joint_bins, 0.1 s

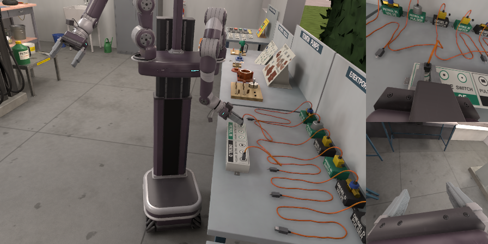R joints 77 -2 22 129 110 32 17, 253 -540 1249, 61 -47 -63, -38 -88 28, 94. L joints -22 43 82 75 83 -61 22, 272 311 929, 27 82 -50, 95 -31 0, 17. Torso joints 887. Base. Camera 1475 -226 1605, -86 16 -48, 15 99 6

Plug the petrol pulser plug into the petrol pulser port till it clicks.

128 128 128 128 128 128 128 255 128 129 128 127 128 128 128 0 128 128 128 128
